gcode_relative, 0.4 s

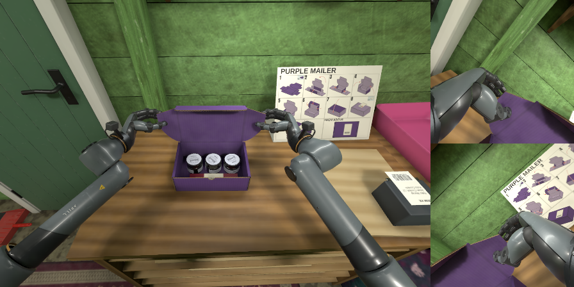R 643 -159 183, 49 85 -21, 87 -50 1, 36, tips 16 21 123, 26 73 124, 6 72 125, -13 40 67. L 644 186 184, 50 -84 -21, -86 -51 0, 35, tips 17 -21 123, 26 -73 125, 6 -73 124, -13 -40 67. Base. Head 0 45. Camera 131 0 581, 71 0 -71, 0 -100 0

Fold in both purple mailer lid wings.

T1 G91 G1 X-0.3 Y-0.3 Z-0.3 A-0.1 B-0.4 C-0.1 S28.2
T1 M100 (thumb) 0.9 4.1 0.0
T1 M100 (index) 0.4 -3.6 0.0
T1 M100 (middle) 0.0 -4.9 0.0
T2 G91 G1 X-0.4 Y0.0 Z0.0 A0.0 B0.0 C0.0 S27.5
T2 M100 (thumb) 0.0 -4.6 0.0
T2 M100 (index) -0.1 5.0 -0.7
T2 M100 (middle) 0.0 3.2 -0.1
